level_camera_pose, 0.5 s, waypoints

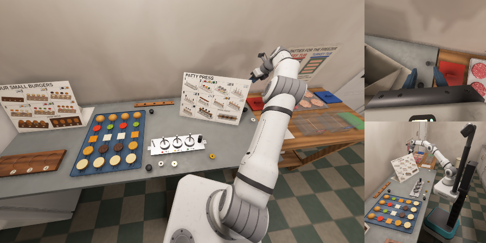R 477 490 740, -14 93 35, 92 0 38, 42. Base. Head 15 52. Camera 684, 0 78 62, 100 0 0
R619623435486593535592500538042 B500500500 E500500

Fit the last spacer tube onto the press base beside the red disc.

R618648441485592536592500540042
